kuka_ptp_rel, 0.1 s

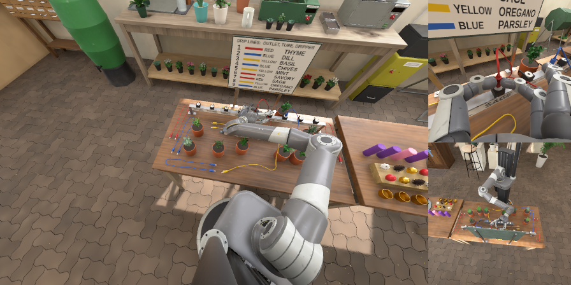R joints 7 94 70 104 52 -120 62, 688 339 137, 95 -8 -29, -8 -100 2, 6, tips 0 -18 159, 30 95 176, 0 11 161, -30 94 176. Torso joints 745. Base. Head 35 61. Camera -7 194 857, 40 28 -87, 57 -82 0

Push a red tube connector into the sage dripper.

PTP_REL {A1 -0.08, A2 0.03, A3 -0.27, A4 -0.34, A5 -0.29, A6 0.47, A7 -0.05}
GRIP(0.0)
